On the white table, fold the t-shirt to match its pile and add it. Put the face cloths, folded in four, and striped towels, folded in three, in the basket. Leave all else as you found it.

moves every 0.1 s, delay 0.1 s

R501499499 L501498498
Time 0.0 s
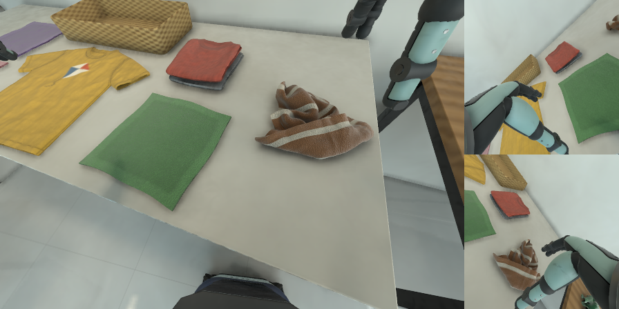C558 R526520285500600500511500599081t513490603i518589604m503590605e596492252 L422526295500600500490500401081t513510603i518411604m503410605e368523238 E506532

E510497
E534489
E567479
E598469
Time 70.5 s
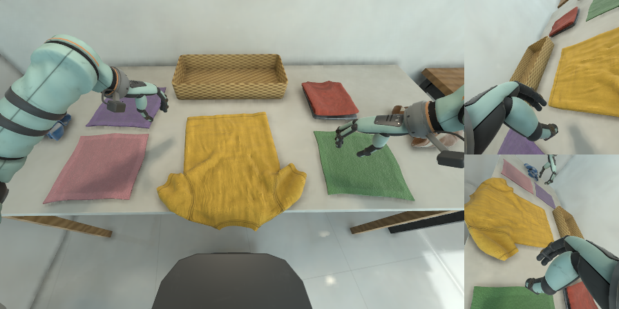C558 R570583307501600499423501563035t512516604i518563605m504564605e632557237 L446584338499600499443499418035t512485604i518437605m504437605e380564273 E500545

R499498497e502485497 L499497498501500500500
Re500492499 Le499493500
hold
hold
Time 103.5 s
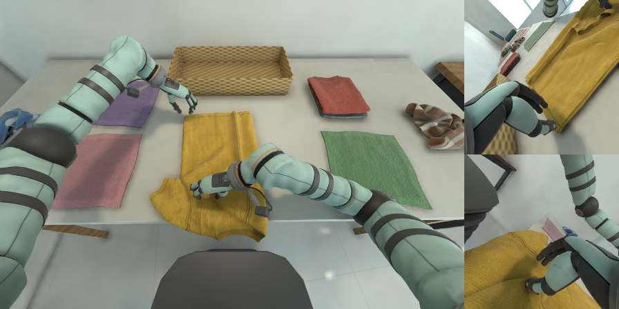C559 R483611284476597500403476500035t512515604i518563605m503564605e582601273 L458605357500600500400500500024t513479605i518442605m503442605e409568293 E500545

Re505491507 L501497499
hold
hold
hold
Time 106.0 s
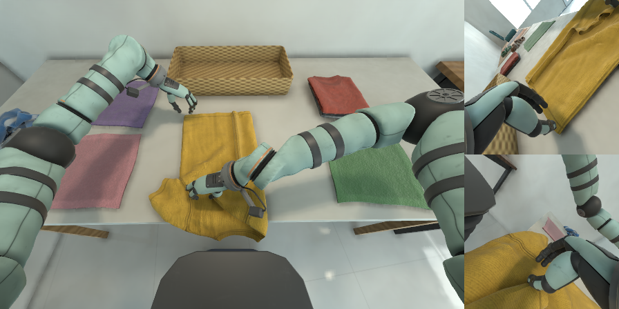C559 R478610284479598500402479500026t513522604i518559605m503561605e577551299 L458604357500600500400500500024t513479605i518442605m503442605e408567292 E500545

R476492499500500493500t500502500i500498500m500499500
R476488499500500493500t500493502i500504501
R477484499500500494500
R478482500500500494500
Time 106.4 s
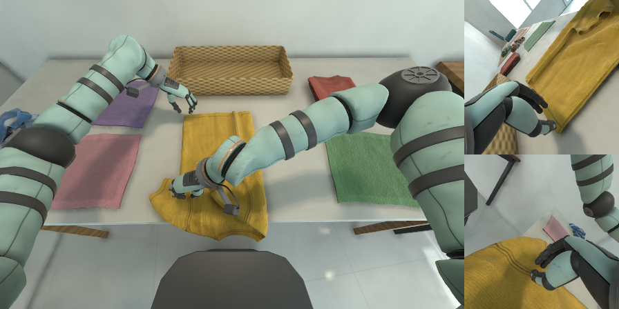C559 R469607284489599500401489500017t513527603i517555604m503558605e565544302 L458604357500600500400500500024t513479605i518442605m503442605e409567292 E500545

R479483500501500494500
R479488500501500495500e470479497
R478494500500500496500
R477498500
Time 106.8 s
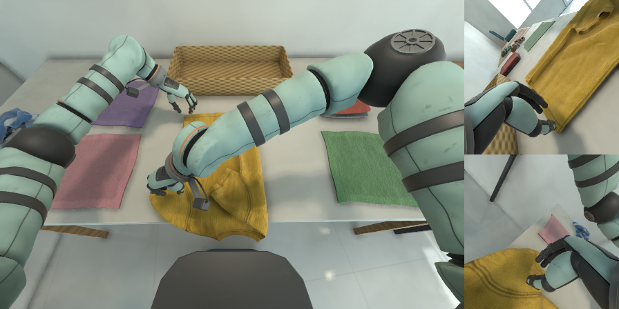C559 R460601284498600500400498500026t513521605i518558605m503559605e551533301 L458604357500600500400500500024t513479605i518442605m503442605e409567292 E500545

R477500500
R479502500
R482503500
R486503499
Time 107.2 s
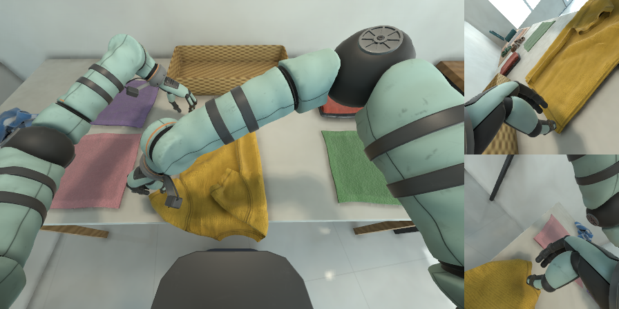C559 R448602285501600500400501500026t513521605i518558605m503559605e538534299 L458604357500600500400500500024t513479605i518442605m503442605e409567292 E500545

R490502499
hold
R500499499
hold
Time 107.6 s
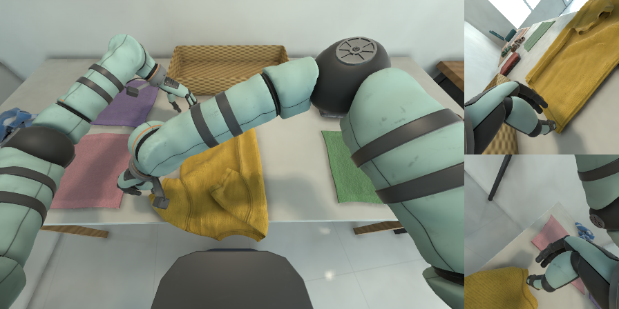C559 R445603285500600500400500500026t513521605i518558605m503559605e536535299 L458604357500600500400500500024t513479605i518442605m503442605e409567292 E500545

hold
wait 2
R502498499
hold
hold
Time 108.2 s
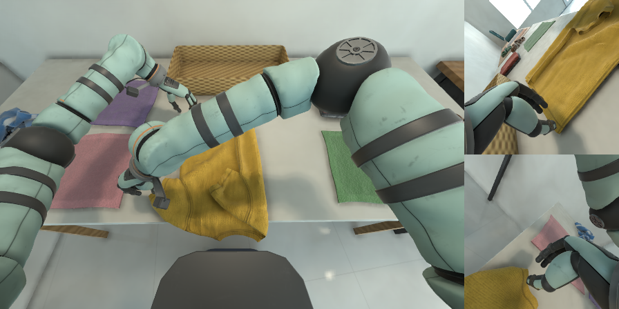C559 R445603285500600500400500500026t513521605i518558605m503559605e536535299 L458604357500600500400500500024t513479605i518442605m503442605e409567292 E500545

hold
R501501498 L501501499
R501504498 L500504499
R501508498 L500507499
R501512497 L500510499
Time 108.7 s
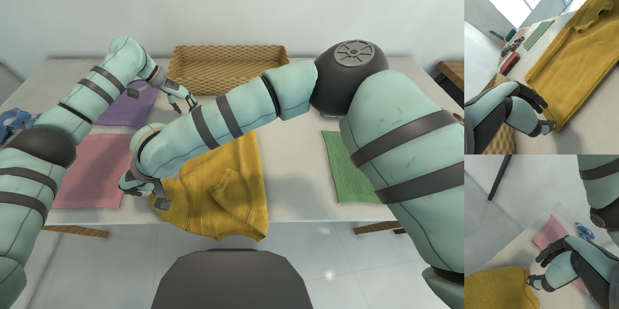C559 R445605285500600500400500500026t513521605i518558605m503559605e536536299 L458606357500600500400500500024t513479605i518442605m503442605e409568292 E500545

R501513497 L500511499
R501511497 L500510499
R501509498 L501508499
R501506498 L501505498
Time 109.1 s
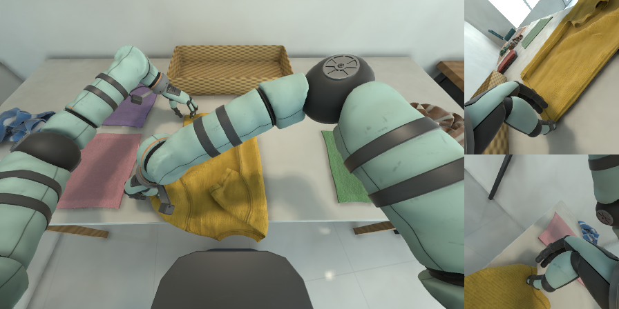C559 R445611284500600500400500500026t513521605i518558605m503559605e535541299 L458612357500600500400500500024t513479605i518442605m503442605e410571291 E500545

R501502498 L501502498
hold
L500498499
hold
R501499499 L501498499
R501500499 L501499499
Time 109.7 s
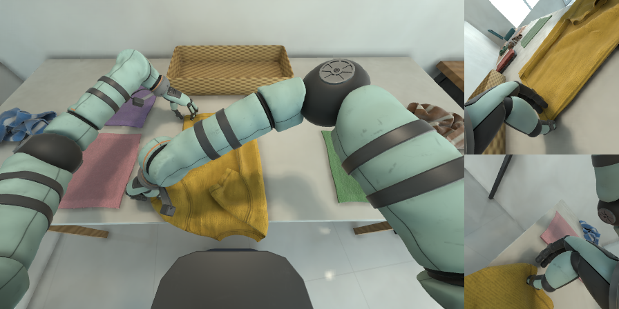C559 R445612284500600500400500500026t513520605i518558605m503559605e535541299 L458613357500600500400500500024t513479605i518442605m503442605e410571291 E500545

R501501499 L501501499
R501502499 L501501499
R501502499 L501501498
R501501499 L501501498
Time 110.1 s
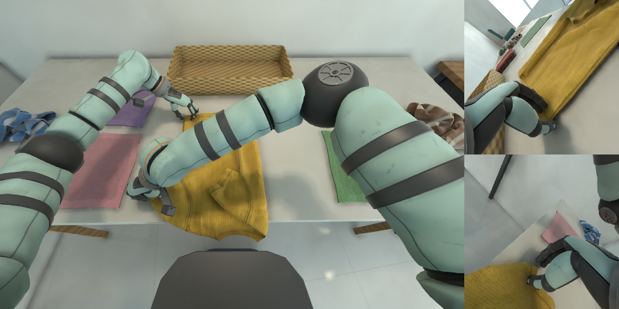C559 R445613284500600500400500500026t513520605i518558605m503559605e535542299 L458614357500600500400500500024t513479605i518442605m503442605e410572291 E500545

R501501498 L501501499
R501502498 Lm500499501
R501502499t500501499i500498500m500498500 Lt500499500i500501500m500501501
R501502500 Li500502500
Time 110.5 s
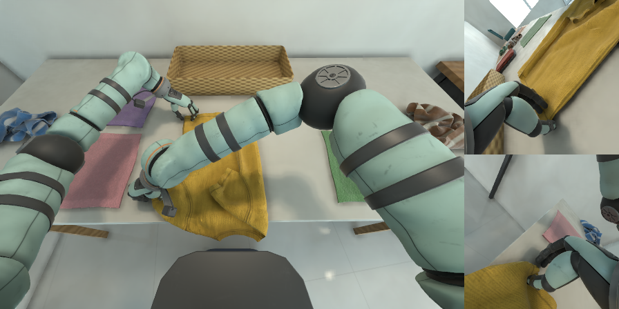C559 R445614284500600500400500500026t513520605i518558605m503559605e535543299 L458614357500600500400500500024t513479605i518443605m503443605e410572292 E500545

R502502500t500503500 L501501499t500497499m500502500
Rt500505500i500498500 Lt500492498i500504499
Rt501519494i500489496m500495498 L501502499t502480494i500511497m500505498
Rt504534485i499479492m501489496 Lt503473489i499517494m501508497
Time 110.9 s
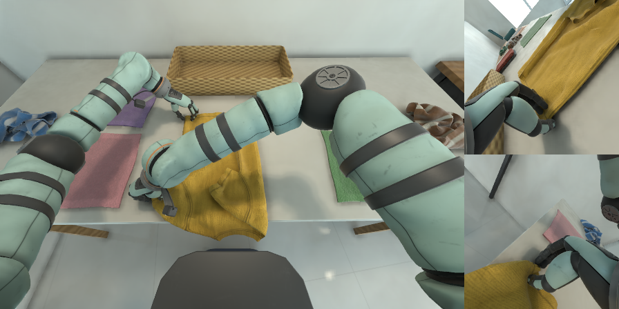C559 R445614284500600500400500500021t513523604i518555605m503557605e534543299 L458614357500600500400500500015t513473604i518445605m503445605e410572292 E500545

Rt504533483i499479491m501488496 Lm501507498
R501500499t502516492i500489496m500494498 Lt501491496i500507498m500503500
Rt502509497i500491498m500499501 Lt500496499i501504499m500500501
Rt501501501i499495500m500501502 Lt500499500i501503500
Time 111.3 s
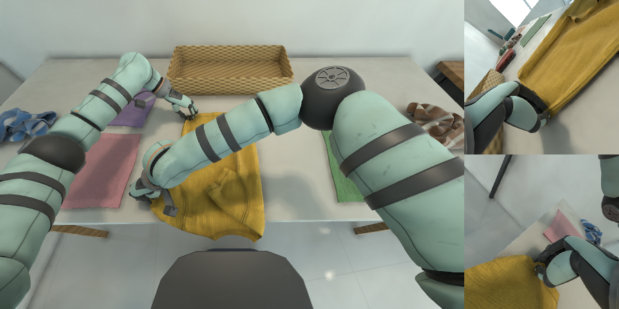C559 R445615284500600500400500500000t513540599i518548603m504548602e535544299 L458615357500600500400500500000t514463601i517451603m504451603e411572291 E500545

R501501498t501497502i499498500m500502502 Lt499501501i500502500
Rt501497502m500501501 Lt499503501i500500501m500499501
R501502499t501497502i500499500 Lt499503501
Rt501496502i500501501m500501501 Lt499503501i500499500
R502501499t501493502i500504501m500503501 L501502499t499506502i500497501m500497501
Rt501490502i500506501m500504501 Lt500507502i500496501
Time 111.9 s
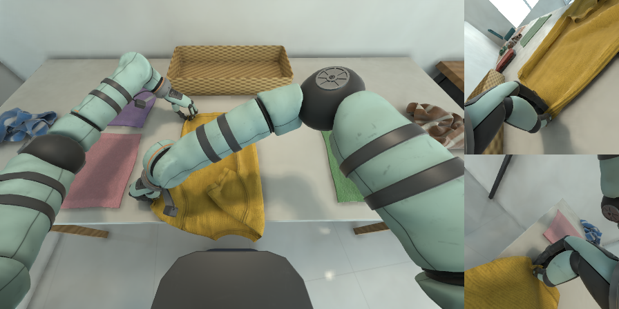C559 R445615284500600500400500500000t512535602i518547604m504549604e535544299 L458615357500600500400500500003t513467603i518451604m504451604e411572292 E500545

Rt501490502i500506501 L501501498t500507502m499496502
Rt501490502i500506501m500504501 Lt500507501i500495502
Rt501494502i500502501m500501501 Lt500502501i500497502m500499502
R502501500t501504500i500498500m500499500 Lt500493498i500499500m500499500
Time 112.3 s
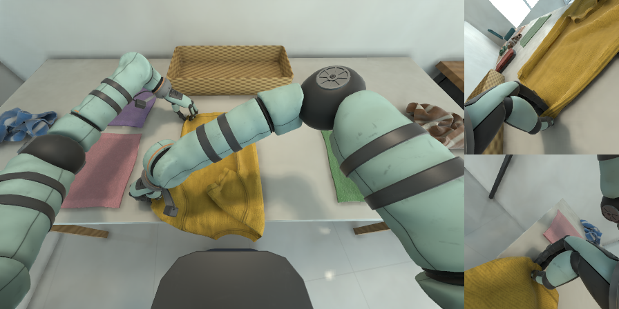C559 R445615284500600500400500500009t512530603i517551604m504552605e535544300 L458614357500600500400500500010t513473604i517451604m503449604e411572292 E500545

Rt502515495i500490497m500495498 Lt501485496i500504498m500502499
Rt503525488i499483493m500491496 L501501499t500499500i501498501m500499501
Rt503524487i499484492m500491496 Lt500503502i501498502m500500502
R502500499t504522487i499484492m500493497 L501501499t500499500i500499501m500499501
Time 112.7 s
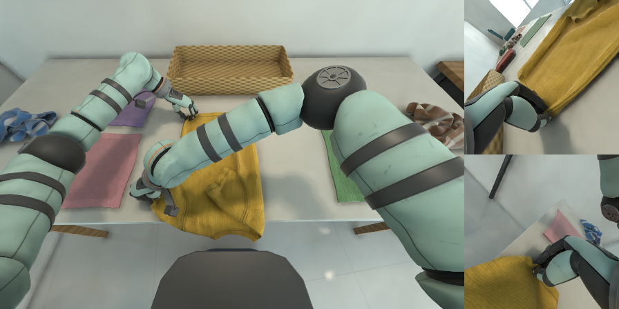C559 R445615284500600500400500500000t512537601i517547603m504547603e535544299 L458614357500600500400500500003t513467603i518452604m503451604e410572292 E500545

Rt505521488i501484493 Lt502482493i499509496m500505498
Rt504520489 Lt503475488i499514494m500508497
R501501500t503516492i498487494m500495498 L501501499t502484493i500509497m500505499
R501501500t504513494i501488495m501496499 Lt501488495i500507498m500502500
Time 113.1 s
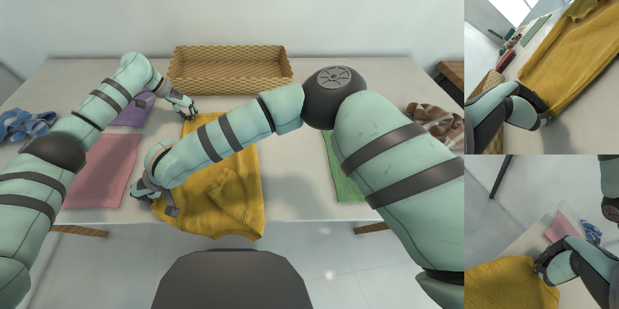C559 R446615284500600500400500500000t511539600i516547603m503546603e535544300 L459614357500600500400500500000t513465603i517453604m503453603e411572292 E500545

Rt505515493i501487495m501495499 Lt501487494m500502499
Rt505522488i500482492m501492497 Lt501486494i499508497
R502501499t506527483i499479489m500490495 L501501498t502482492i499511496m501504499
Rt508533475i499474484m501487493 L502501499t505469481i499520490m501509496
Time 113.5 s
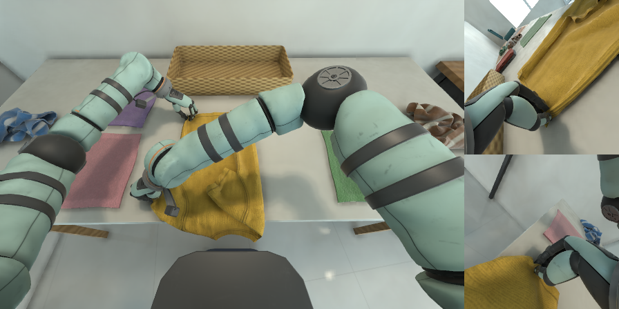C559 R446615284500600500400500500000t512540601i517547604m503546603e536544300 L459614357500600500400500500000t513465603i518454604m503454604e411572292 E500545

R502502499t508534473i499472483m501486493 Lt507460469i498527483m501513493
Ri499472482 Lt508459468i499527482m500513492
R503501499t508533473i498471482 Li499528482
Rt508533473m501488493
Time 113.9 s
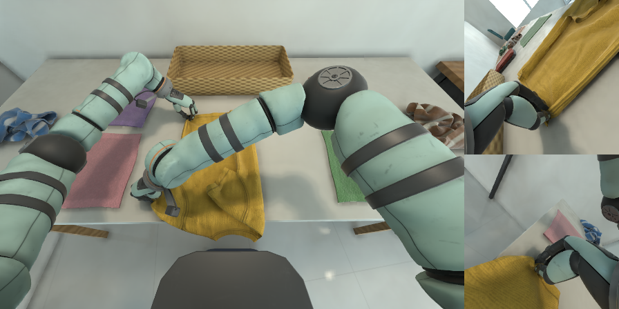C559 R446615284500600500400500500000t513542600i518546604m503544603e536544300 L459614357500600500400500500000t513460602i518454604m505457603e411572292 E500545

L501501498t507463470
hold
Li498527482
hold
hold
Rt507534472
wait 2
Rm500487492
hold
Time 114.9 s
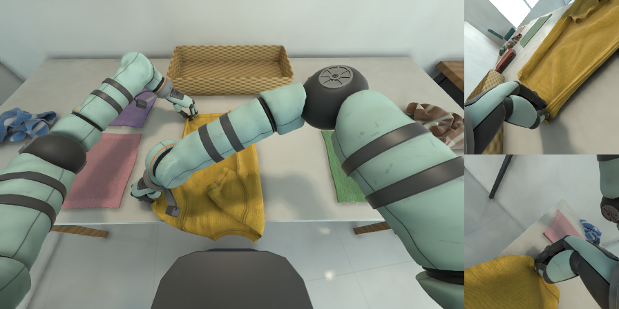C559 R446615284500600500400500500000t513542601i519546604m504544603e536544300 L459614357500600500400500500000t514460602i518455604m505456603e411572292 E500545

hold
hold
R501501499i497471481m502488493
R502497499 L501500499
R503491500 L501498499
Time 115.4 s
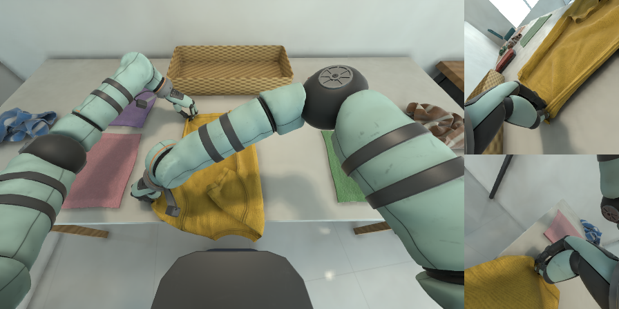C559 R446615284500600500400500500000t513542601i518546604m503543603e536544300 L459614357500600500400500500000t514460602i518455604m505456603e411572292 E500545

R505483500 L502494499
R507478499 L503491499
R510476499 L504489498
R513475500 L505489498
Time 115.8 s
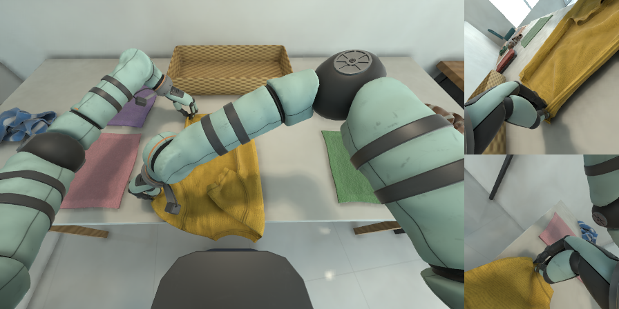C559 R449606284500600500400500500000t513542601i518546604m503543603e540537300 L460612357500600500400500500000t514460602i518455604m505456603e411571292 E500545

R515477500 L506490499
R516479500 L506491499
R518481500 L507491499500501501500
R520482500 L508492500500500502500
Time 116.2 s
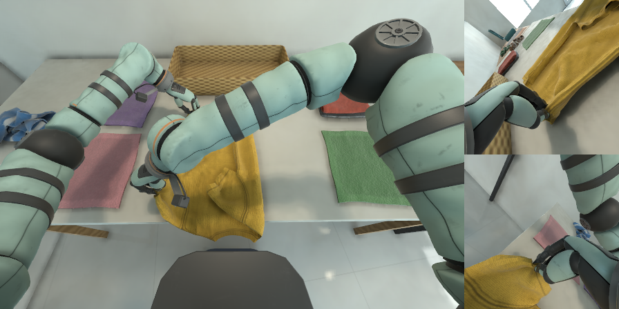C559 R456597285500600500400500500000t513542601i518546604m503543603e547529300 L463608357499600500400499500000t514460602i518455604m505456603e412569293 E500545

R523484501 L509493500500500502500
R526486501 L509493499500500502500
R528488501 L510493499500500502500
R528490501 L510494499500500502500
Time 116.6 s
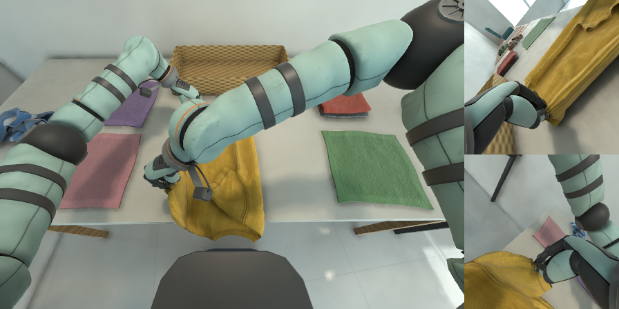C559 R465591285500600500400500500000t513542601i518546604m503543603e555526300 L466606357497600500400497500000t514460601i518455604m505456603e414568294 E500545

R528494501 L510496500500500502500
R528498501500500500500 L511498500501500503500
R529501501500500501500 L511499499501500504500
R529503501500500502500 L511499499500500504500
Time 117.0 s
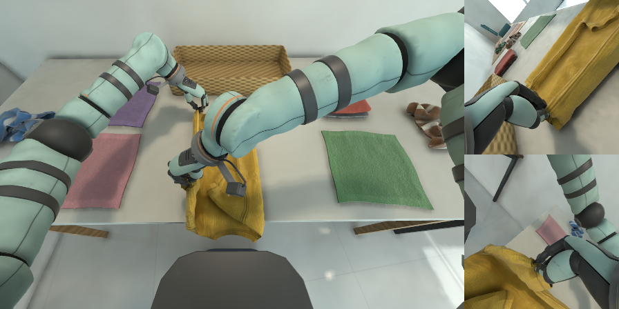C559 R479590286499600501400499500000t513542601i518546604m503543603e572524298 L470605358492600500400492500000t514459601i518454604m505456603e418566296 E500545

R529504501 L511500500500500504500
R528506501499500502500 L510500500500500504500
R524507500 L508500499500500504500
R520509500500500502500e521508493 L508501499500500503500
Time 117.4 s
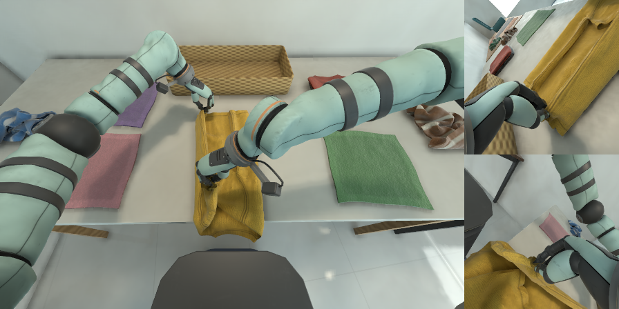C559 R490593287495600500400495500000t513542601i518546604m503543603e585528295 L474606358485599500401485500000t514459601i518454604m505456603e422564298 E500545

R517514501 L506503499501500503500m499513493
R515519500500500502500 L505505499501500503500
R512521500500500502500 L505506499500500502500
R510520499500500502500 L504506499500500502500i497528482
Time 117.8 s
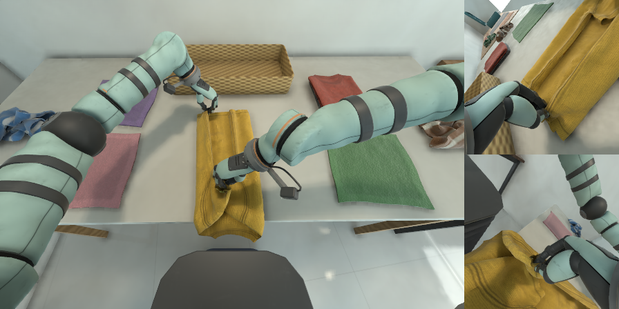C559 R497600287492600500400492500000t513542601i518546604m503543603e593534292 L477608358481598500402481500000t514459601i518454604m504456603e425565298 E500545

R507516499 L502505499
R503511499 L501503498
R501506499500500500500
hold
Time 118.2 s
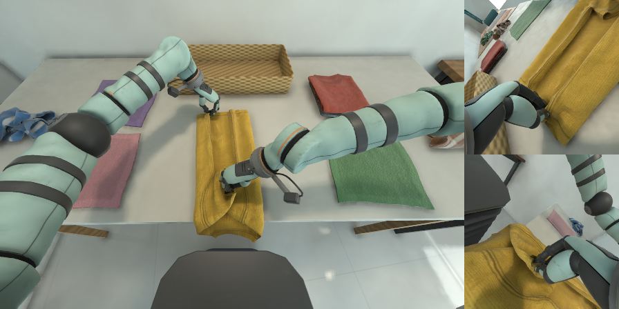C559 R499606288491600500400491500000t513542601i518546604m503543603e595539291 L477610358480598500402480500000t514459601i518454604m504456603e426565298 E500545

hold
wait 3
R498499499
hold
hold
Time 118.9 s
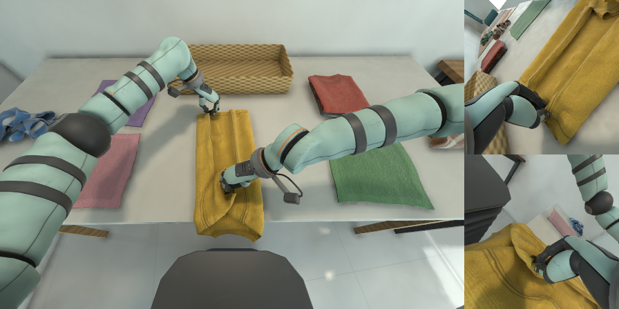C559 R499606288491600500400491500000t513542601i518546604m503543603e594539292 L477610358480598500402480500000t514459601i518454604m504456603e426565298 E500545

hold
R501499498 L502499499
R503499499 L503499499
R505499499 L505498499
R506500499 L507498499
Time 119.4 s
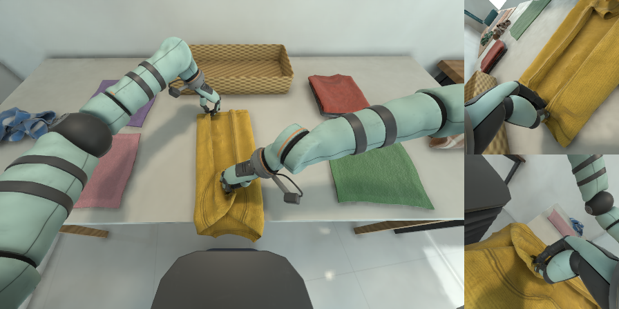C559 R500606288491600500400491500000t513542601i518546604m503543603e596539291 L478610358480598500402480500000t514459601i518454604m504456603e427565298 E500545

R507500499 L507499499
R507500499 L507499499
R506500499 L506499499
R504499499 L504499498
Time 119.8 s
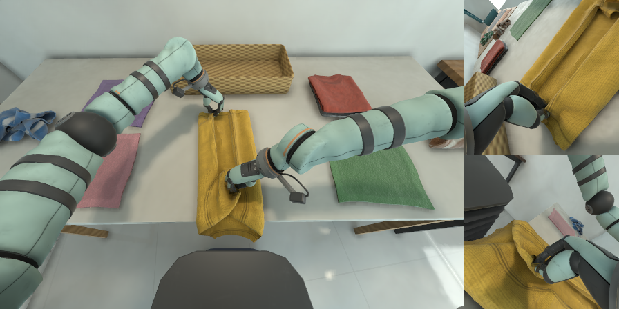C559 R503607288491600500400491500000t513542601i518546604m503543603e598539289 L482610358480598500402480500000t514459601i518454604m504456603e430565299 E500545

hold
hold
hold
hold
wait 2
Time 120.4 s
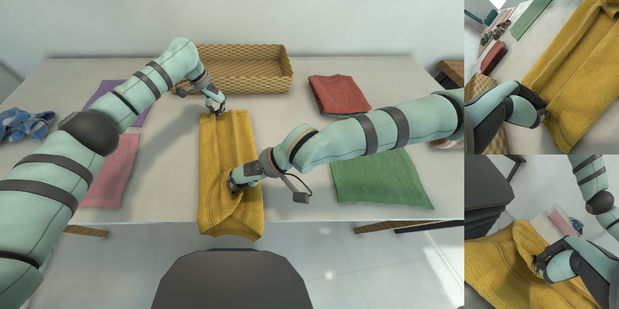C559 R504607288491600500400491500000t513542601i518546604m503543603e599538289 L482611358480598500402480500000t514459601i518454604m504456603e430565299 E500545

R499499498500500498500t507533474i497471482 L499498499500500498500t507465472i497528482
R498500498500500496500t505525483i498477488m501492496 L498497499500500495500t504473482i498522488m500509495
R496499498501500495500t502504498i499493497m501502500 L498497499500500493500t501494497i499507497m499500500
R496499498501500494500t500490503i499501500m501506502 L498497499500500493500t499509503i499498501m499495502
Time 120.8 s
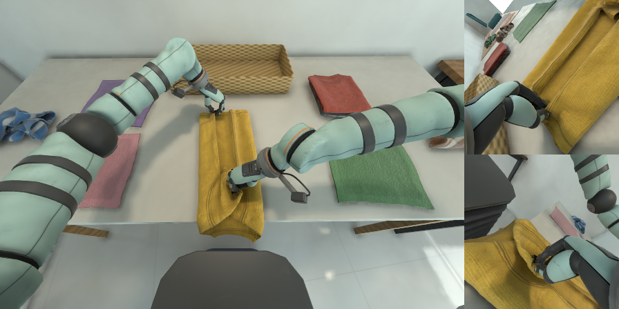C559 R503607288496600500400496500000t512541601i518547605m502543603e596537291 L482610358487599500401487500000t514459602i518454604m504456603e428566298 E500545

R497499498500500494500t500481504i500509501m501513502 L498498498500500494500t499517503i500492501m499490502
R498499498500500495500t501484504i499503501m501507502 L499498498500500494500t499514503i499497501m500494501
R498499499500500495500t501486502i500507501m500508501 L499497499500500493500t500513501i500493500m500493500
R497499498500500494500t500497500i500502500m500502500 L498497499500500493500t500503500i500499500m500498500
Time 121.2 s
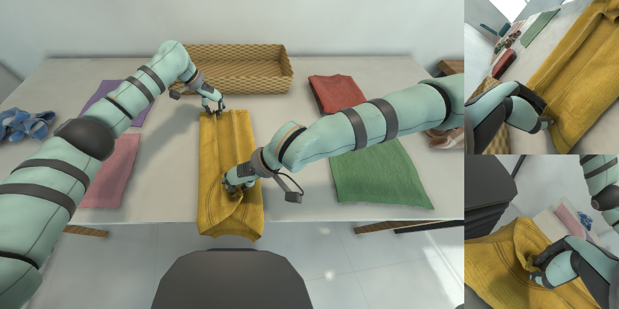C559 R503607288503600501400503499014t513526605i518552606m504553605e593535292 L482610358495600500400495500013t513473605i518448606m503448605e426568298 E500545

R497499498500500494500t500495500i500506500m500506500 L498498498500500494500t500505500i500494500m500494500
R497499498500500495500t500501500i500501500m500501500 L498498499500500494500t500501500i500498500m500498500
R497499498500500495500t500495500i500506500m500505500 L498498499500500494500t500506500i500494500m500494500
R498500498500500494500t500499500i500501500m500501500 L499498498500500493500t500502500i500499500m500499500
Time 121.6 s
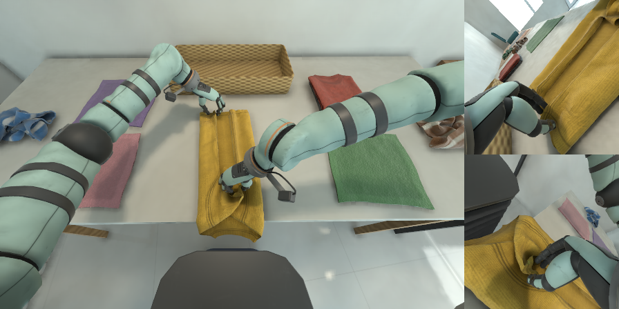C559 R502607287513599500401513499023t513522605i518557606m504558606e586532295 L482610359506600500400506500023t513478605i518443606m503443605e424571296 E500545

R498500499501500494500t500493500i500506500m500506500 L499497498500500493500t500506500i500494500m500494500
R497499498501500495500t500489500i500510500m500510500 L498497499500500494500
Ri500510500m500510500
hold
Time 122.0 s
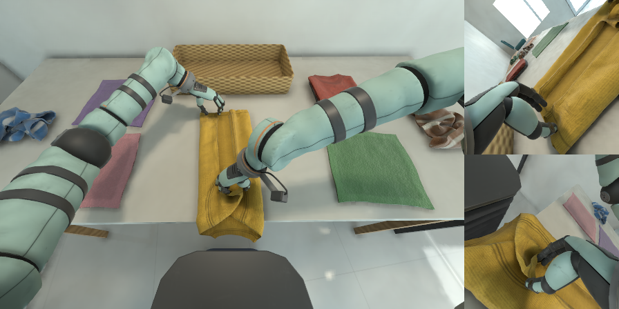C559 R501608287519598501402519500043t513512605i518567606m503567606e581529297 L481609359514599499401514500034t512484605i518437606m503437605e423573295 E500545

hold
hold
hold
hold
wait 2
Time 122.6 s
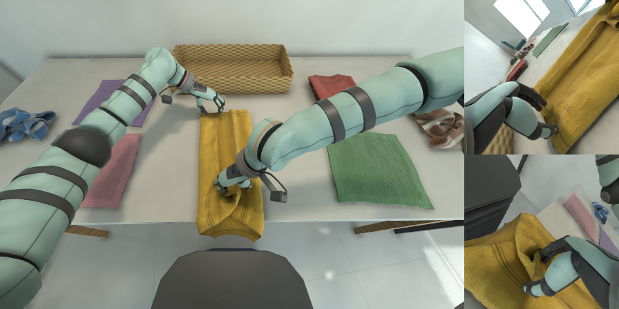C559 R501608287519598501402519500048t513509605i518569606m503570606e581529296 L481609359514599499401514500035t512484605i518437606m503437605e423573295 E500545

hold
R503499499 L503499498
R506499499 L505499498
R509499499 L508498499
R512499499 L510498499
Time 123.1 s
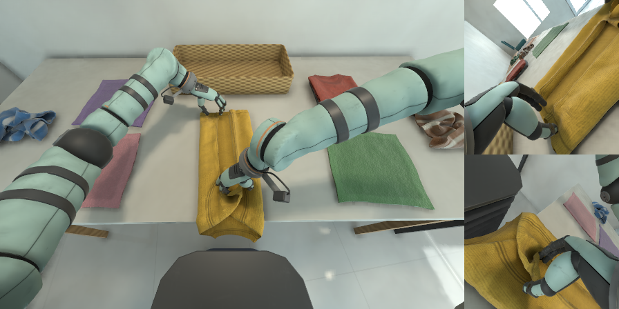C559 R503608287519598501402519500048t513509605i518569606m503570606e583529296 L483609358514599499401514500035t512484605i518437606m503437605e424573295 E500545

R515499499 L511499499
R517499499 L512499499
R517500499 L511499499
R517499499 L510498499
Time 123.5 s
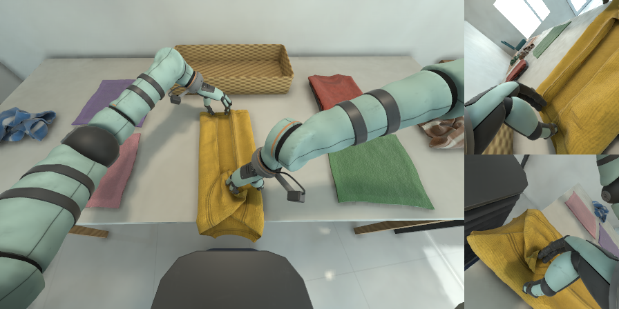C559 R510608287519598501402519500048t513509605i518569606m503570606e591529292 L488610359514599499401514500035t512484605i518437606m503437605e428572296 E500545

R518499499 L510498499
R518499500 L509498499
R518499501 L508498499e509495501
R518499500 L508498499e509495501
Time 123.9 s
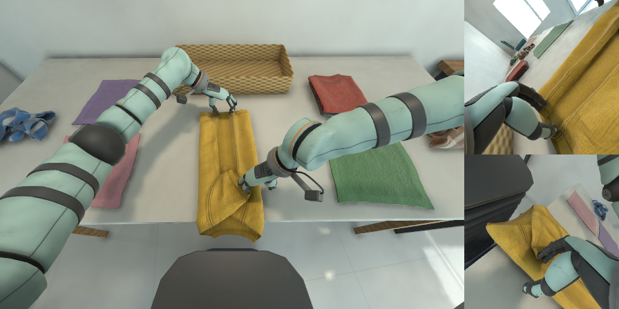C559 R519608288519598501402519500048t513509605i518569606m503570606e599529287 L492610359514599499401514500035t512484605i518437606m503437605e431571297 E500545

R517499499 L507498499e510496501
R515498500 L505498499
R513496500 L504496498
R511494499 L503493497
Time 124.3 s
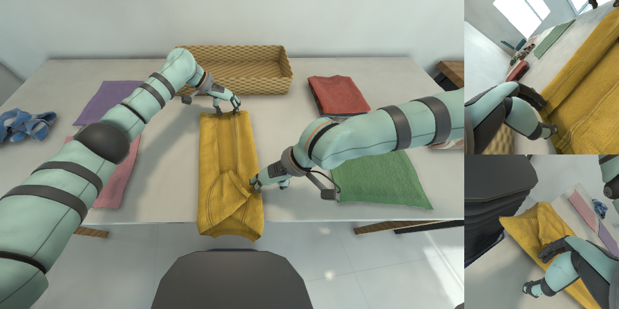C559 R525608289519598501402519500048t513509605i518569606m503570606e605529282 L495610360514599499401514500035t512484605i518437606m503437605e433571298 E500545

R510490499 L502487495
R509486499 L501483493
R507484499 L500482492
R506484499 L500482492
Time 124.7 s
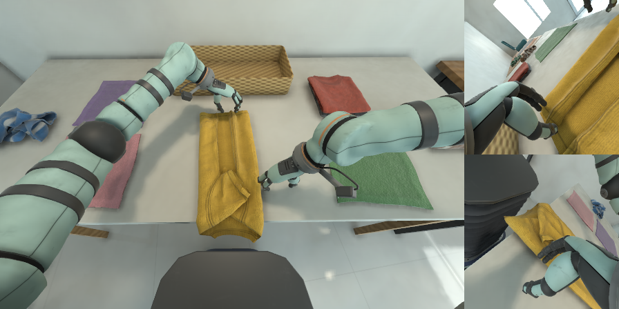C559 R530603289519598501402519500048t513509605i518569606m503570606e609525277 L496604357514599500401514500035t512484605i518437606m503437605e430570298 E500545

R504487499 L500485494
R502491499 L500489495
R500495499 L500494497
hold
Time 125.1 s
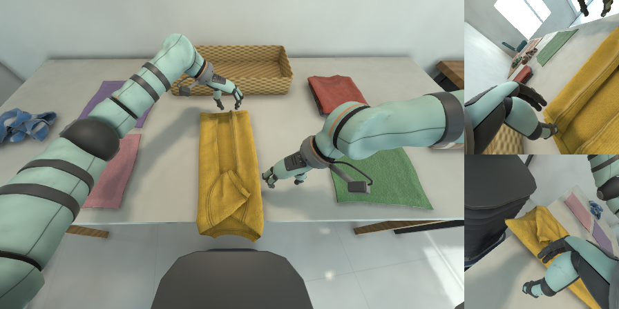C559 R531599289519598501402519500048t513509605i518569606m503570606e611523275 L496599356514599499401514500035t512484605i518437606m503437605e428568298 E500545

hold
hold
B497500500
B487500500
L499497497 B473500500
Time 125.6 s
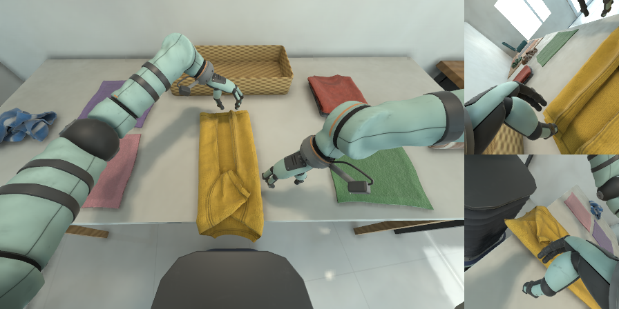C559 R531599288519598500402519500048t513509605i518569606m503570606e611523273 L496600355514599499401514500035t512484605i518437606m503437605e428568296 E500545

B461500500
B451500500
B444500500
B441500500
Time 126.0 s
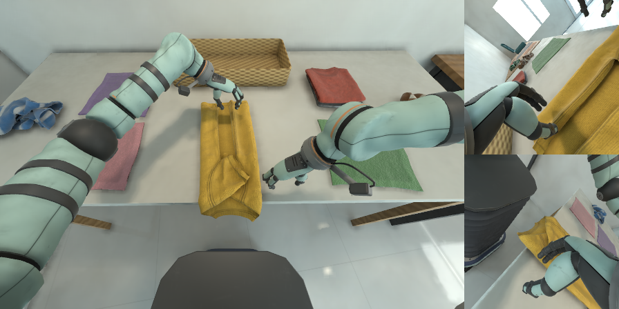C559 R531599288519598501402519500048t513509605i518569606m503570606e611523271 L496599355514599499401514500035t512484605i518437606m503437605e428568294 E500545

B441500500
B446500500
R500499500 B453500500
B463500500
